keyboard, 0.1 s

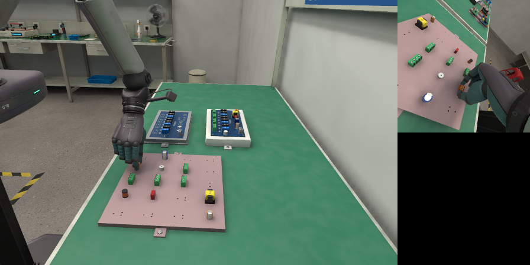R -163 403 610, 0 100 0, -6 0 -100, 6, tips 15 31 124, 15 61 126, 6 44 74, -10 40 66, -21 39 60. Base. Camera 422, 1 45 89, 100 -2 0

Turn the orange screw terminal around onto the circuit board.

> x6 thumb 0 2 0 index 1 -3 0
